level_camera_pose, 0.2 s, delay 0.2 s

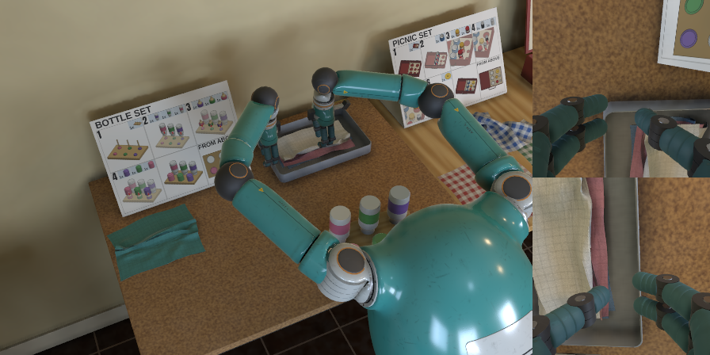R 94 1277 1352, -3 99 10, 37 10 -92, 19, tips 0 -18 145, 12 17 146, -12 18 146. L -71 1277 1282, -4 99 10, -36 -11 93, 22, tips 0 20 146, 12 -19 146, -12 -19 147. Base. Camera 1405, -4 73 68, 100 6 0
R523819588497599510537510408019t500500500i500500500m500500500 L482819570496599510464489593022t500500500i500500500m500500500 B500500500

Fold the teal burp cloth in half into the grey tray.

R522819587497600510537510408022t500498501i500501500m500501500 L481819569496599509464490593022
